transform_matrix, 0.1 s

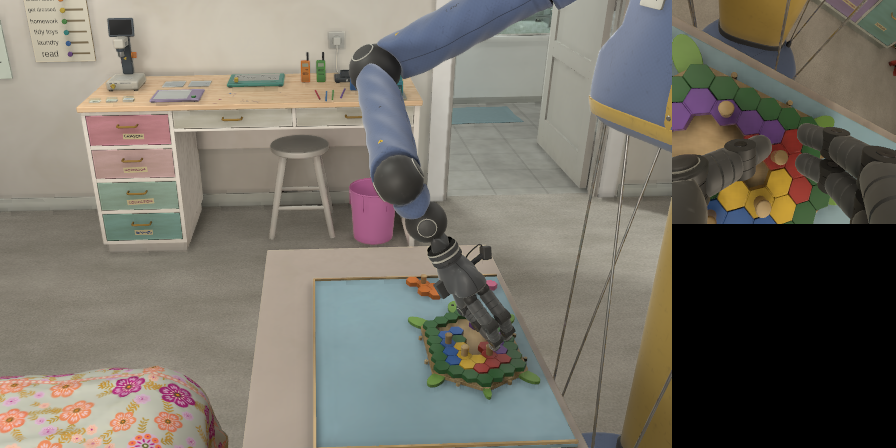R 441 -18 70, -43 29 -85, 1 95 32, 22, tips 0 -23 176, 15 21 178, -15 22 178. Camera 1095 913 833, -31 -85 -43, -94 35 -1
matrix: -0.902 0.013 -0.432 0.441 -0.126 0.948 0.292 -0.018 0.413 0.318 -0.853 0.070; gripper: 0.022; thumb: 0.000 -0.023 0.176; index: 0.015 0.021 0.178; middle: -0.015 0.022 0.178

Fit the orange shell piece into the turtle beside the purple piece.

matrix: -0.910 0.135 -0.392 0.440 -0.007 0.940 0.341 -0.031 0.415 0.313 -0.854 0.089; gripper: 0.023; thumb: 0.000 -0.024 0.176; index: 0.015 0.021 0.177
